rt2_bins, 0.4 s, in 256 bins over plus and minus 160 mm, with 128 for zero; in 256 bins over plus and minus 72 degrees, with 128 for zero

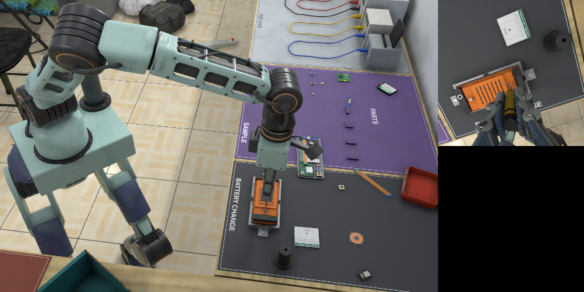R 472 326 107, 0 -1 -100, 69 -73 1, 13. Base. Camera 899 -98 856, -58 39 -72, 56 83 0

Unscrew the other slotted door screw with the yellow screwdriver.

0 128 128 132 128 128 110 255 128 128 128
